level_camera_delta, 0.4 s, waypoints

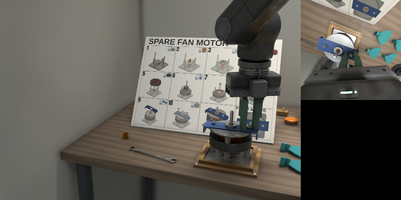R 226 283 694, 0 100 0, 100 0 5, 18. Base. Camera 383, -1 30 95, 100 2 0

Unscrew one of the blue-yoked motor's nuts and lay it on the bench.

R501500500500603500500
